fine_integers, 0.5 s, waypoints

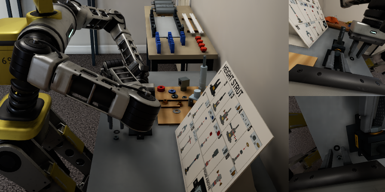R 241 -24 29, 0 0 -100, 100 -1 0, 27. L 323 36 55, -1 -97 -23, -100 1 0, 16. Base. Camera 308 -1038 669, 3 89 -46, 100 -3 0
24080,-2381,2919,22327,22078,-80,2674,32346,3624,5485,13746,-13842,10812,1585,0,0,0

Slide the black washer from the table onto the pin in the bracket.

24080,-2381,919,22366,22117,78,2674,32305,3393,5469,13844,-13877,10720,0,-25,0,0
